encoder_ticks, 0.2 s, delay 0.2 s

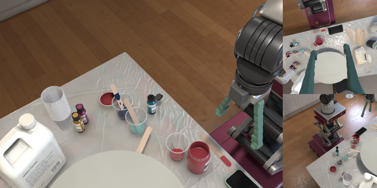R joints -19 16 -7 101 2 62 11, 495 102 353, 0 0 -100, 0 100 0, 96. Torso joints 187. Camera 878 322 1003, -32 -53 -79, -81 58 -6
1835,2228,1963,3201,2072,2755,2168,96,187

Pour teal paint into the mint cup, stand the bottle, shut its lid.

1859,2229,1958,3212,2095,2751,2155,96,187
